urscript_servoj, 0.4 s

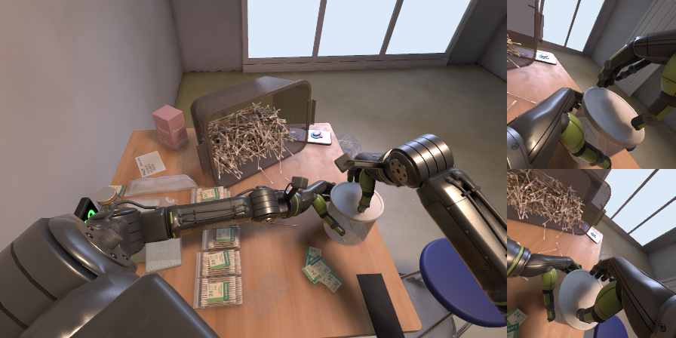R joints 63 -1 -62 76 39 -74 27, 538 132 135, 0 0 -100, 79 61 0, 72, tips 15 3 124, 21 90 125, 4 90 125, -13 91 121, -28 92 108. L joints 16 43 -38 101 22 -18 97, 537 143 60, 34 -83 -43, -93 -38 0, 96, tips 15 21 118, 21 -103 125, 4 -99 126, -12 -98 121, -28 -98 106. Torso joints 221. Camera 84 55 602, 54 46 -71, 65 -76 0
servoj([1.1044, -0.0221, -1.0893, 1.3180, 0.6780, -1.2888, 0.4715]) # right
rq_move(65) # right
set_thumb([0.015, 0.003, 0.124]) # right
set_index([0.021, 0.090, 0.125]) # right
set_middle([0.004, 0.090, 0.125]) # right
set_ring([-0.013, 0.091, 0.121]) # right
set_little([-0.028, 0.092, 0.108]) # right
servoj([0.2847, 0.7472, -0.6683, 1.7542, 0.3807, -0.3222, 1.6881]) # left
rq_move(0) # left
set_thumb([0.015, 0.021, 0.118]) # left
set_index([0.021, -0.103, 0.125]) # left
set_middle([0.004, -0.099, 0.126]) # left
set_ring([-0.012, -0.098, 0.121]) # left
set_little([-0.028, -0.098, 0.106]) # left
set_torso([0.221])

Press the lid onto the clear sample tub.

servoj([1.0922, -0.0212, -1.0945, 1.3092, 0.6706, -1.2728, 0.4675]) # right
set_index([0.021, 0.091, 0.125]) # right
set_little([-0.028, 0.092, 0.109]) # right
rq_move(13) # left
set_thumb([0.017, 0.011, 0.121]) # left
set_index([0.021, -0.096, 0.127]) # left
set_middle([0.004, -0.099, 0.125]) # left
